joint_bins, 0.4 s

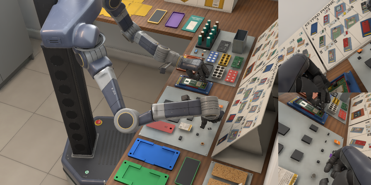R joints 48 61 -59 62 82 -91 -59, 531 -283 794, -16 -1 -99, 39 92 -8, 6, tips 17 32 106, 18 62 108, 6 44 74, -10 40 66, -21 39 60. L joints 46 26 -95 98 -34 -37 62, 536 -10 788, 60 -21 -77, -73 26 -63, 0, tips 21 -44 81, 17 -48 125, 6 -44 74, -10 -40 66, -22 -38 59. Torso joints 480. Base. Camera 439 -1351 1992, -11 72 -69, 99 10 -6

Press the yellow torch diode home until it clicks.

128 128 128 128 128 128 128 16 128 128 128 128 128 128 128 128 128 128 128 128 128 128 128 141 161 110 125 159 163 128 0 128 128 128 128 128 128 128 128 128 128 128 128 128 128 128 128 128 128 128
